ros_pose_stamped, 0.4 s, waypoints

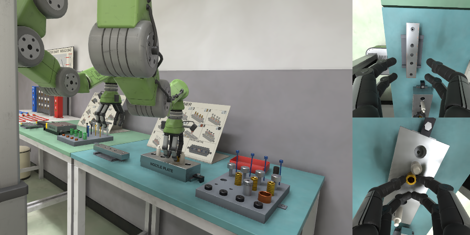R 488 5 42, 1 0 -100, -94 -34 -1, 17, tips 18 -16 147, 18 16 147, -18 6 143, -18 -6 143. L 431 336 129, 0 0 -100, 100 0 0, 60, tips 18 38 147, 18 -38 147, -18 -38 147, -18 38 147. Base. Camera -197 -546 299, 78 62 -12, 63 -78 6
right_pose: {position: {x: 0.4884, y: 0.0047, z: 0.0421}, orientation: {x: -0.819, y: 0.574, z: -0.003, w: 0.004}}
right_gripper: {position: 0.0166}
right_thumb: {thumb_x: 0.0185, thumb_y: -0.0162, thumb_z: 0.1468}
right_index: {index_x: 0.0184, index_y: 0.0163, index_z: 0.1469}
right_middle: {middle_x: -0.0184, middle_y: 0.0060, middle_z: 0.1434}
right_ring: {ring_x: -0.0184, ring_y: -0.0059, ring_z: 0.1434}
left_pose: {position: {x: 0.4312, y: 0.3360, z: 0.1291}, orientation: {x: 0.707, y: 0.708, z: 0.000, w: 0.002}}
left_gripper: {position: 0.0599}
left_thumb: {thumb_x: 0.0184, thumb_y: 0.0379, thumb_z: 0.1469}
left_index: {index_x: 0.0184, index_y: -0.0380, index_z: 0.1465}
left_middle: {middle_x: -0.0184, middle_y: -0.0380, middle_z: 0.1465}
left_ring: {ring_x: -0.0184, ring_y: 0.0380, ring_z: 0.1466}
base: {forward: 0.0000, left: 0.0000, turn_left: 0.000}

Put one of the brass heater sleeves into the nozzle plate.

right_pose: {position: {x: 0.4884, y: 0.0049, z: 0.0468}, orientation: {x: -0.819, y: 0.574, z: -0.002, w: 0.003}}
right_gripper: {position: 0.0296}
right_thumb: {thumb_x: 0.0185, thumb_y: -0.0230, thumb_z: 0.1470}
right_index: {index_x: 0.0184, index_y: 0.0227, index_z: 0.1468}
right_middle: {middle_x: -0.0184, middle_y: 0.0179, middle_z: 0.1456}
right_ring: {ring_x: -0.0184, ring_y: -0.0178, ring_z: 0.1457}
left_pose: {position: {x: 0.4313, y: 0.3361, z: 0.1291}, orientation: {x: 0.707, y: 0.708, z: 0.000, w: 0.002}}
left_gripper: {position: 0.0602}
left_thumb: {thumb_x: 0.0184, thumb_y: 0.0382, thumb_z: 0.1469}
left_index: {index_x: 0.0184, index_y: -0.0378, index_z: 0.1471}
left_middle: {middle_x: -0.0184, middle_y: -0.0378, middle_z: 0.1471}
left_ring: {ring_x: -0.0184, ring_y: 0.0376, ring_z: 0.1471}
